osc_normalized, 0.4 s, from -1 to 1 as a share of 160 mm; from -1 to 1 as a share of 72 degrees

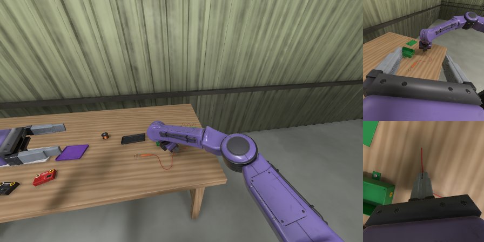R 604 -22 38, 22 -41 -88, -88 -47 0, 1. L 446 352 308, 42 -88 -19, -91 -41 -11, 94. Camera 137 -7 574, 81 -7 -59, -9 -100 0

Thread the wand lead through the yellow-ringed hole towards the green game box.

[-0.047, 0.141, 0.000, -0.004, -0.005, 0.229, 0.92, 0.000, 0.000, 0.000, 0.000, 0.000, 0.000, -1.00]
